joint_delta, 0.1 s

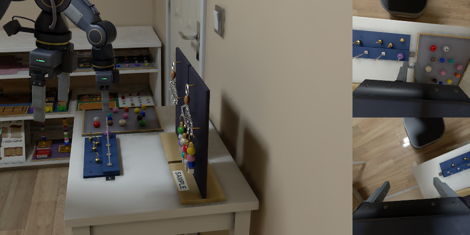R joints 1 7 -4 99 -19 80 18, 377 -312 268, -11 2 -99, 30 95 -2, 110. L joints -18 42 -5 95 -21 51 30, 484 102 100, 0 0 -100, 0 100 0, 17. Torso joints 515. Base. Camera 486 -1196 594, 15 91 -38, 99 -16 0

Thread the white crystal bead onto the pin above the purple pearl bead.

L469523506477507510530495 B500500500
